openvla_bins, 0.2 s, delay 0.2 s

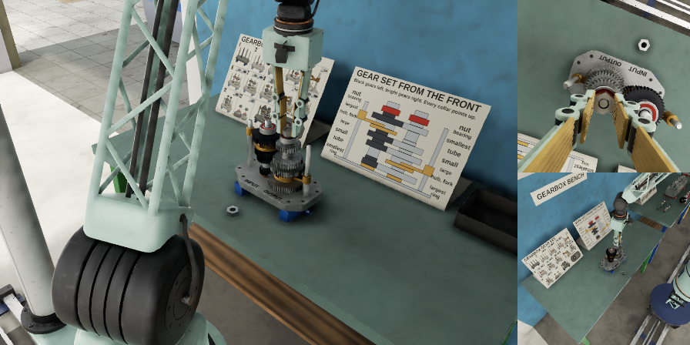R 77 -122 1185, 0 84 55, -86 -28 43, 29. Camera 798, 0 -83 -55

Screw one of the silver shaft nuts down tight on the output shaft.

128 128 129 127 180 163 28
